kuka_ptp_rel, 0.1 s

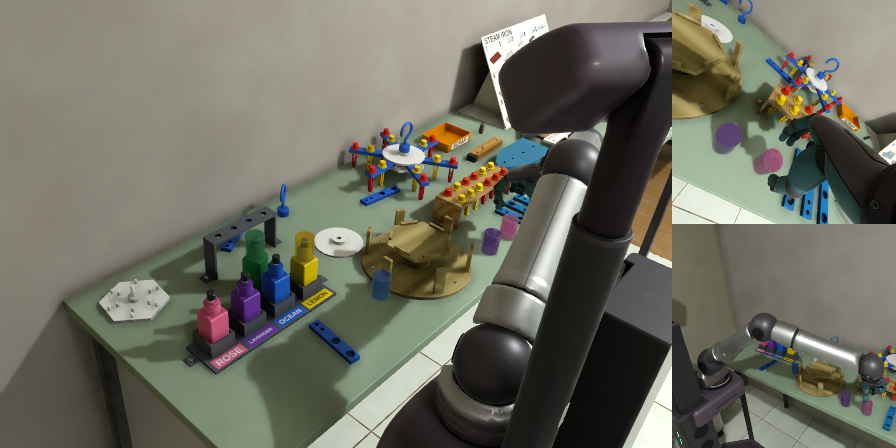R joints 78 57 5 50 34 67 -87, 331 -595 79, 0 1 -100, 100 -1 0, 53, tips 15 13 124, 23 81 125, 6 81 125, -10 40 66, -21 39 60. Torso joints 606. Base. Camera -188 667 880, 53 -63 -56, -74 -67 5

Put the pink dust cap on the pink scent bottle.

; hold
